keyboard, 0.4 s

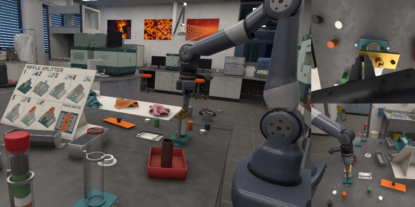R 136 211 881, 0 100 1, 0 1 -100, 8. Base. Camera 341, 1 22 98, 100 -5 0

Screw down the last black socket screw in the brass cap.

> q11 z15
